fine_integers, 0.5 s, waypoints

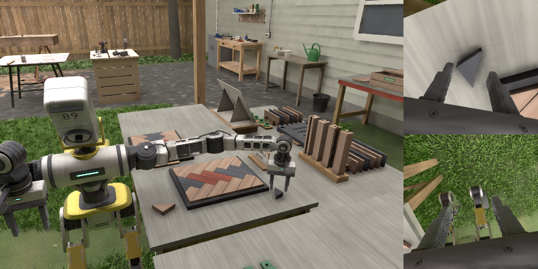R 382 -130 238, -1 0 -100, 0 -100 0, 59. L 228 750 45, 0 0 -100, -53 -85 0, 50. Base. Camera 1059 99 749, -86 31 -41, 34 94 -1
38154,-13040,23760,-31375,-36,99,5946,22754,75038,4546,-30209,8609,2,5001,0,0,0

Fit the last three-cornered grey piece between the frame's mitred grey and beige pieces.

38148,-13044,23760,-31376,-36,99,5946,22737,75429,4347,-30284,8334,11,5001,-10,1,0
